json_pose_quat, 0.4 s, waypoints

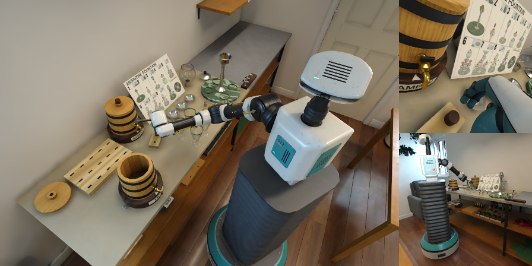R 353 -627 897, 3 -7 -100, -28 -96 5, 49, tips 15 15 125, 24 79 125, 6 79 125, -10 40 66, -22 39 60. Base. Camera 592 278 1857, -34 -58 -74, -87 48 3
{"arm": {"position": [0.353, -0.627, 0.897], "rotation": [0.030, 0.989, -0.142, 0.022], "gripper": 0.049, "thumb": [0.015, 0.015, 0.125], "index": [0.024, 0.079, 0.125], "middle": [0.006, 0.079, 0.125], "ring": [-0.010, 0.040, 0.066], "little": [-0.022, 0.039, 0.060]}, "base": [0.000, 0.000, 0.000]}

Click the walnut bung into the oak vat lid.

{"arm": {"position": [0.350, -0.648, 0.883], "rotation": [-0.001, 0.983, -0.184, 0.002], "thumb": [0.015, 0.014, 0.125], "ring": [-0.010, 0.041, 0.066], "little": [-0.021, 0.039, 0.060]}}
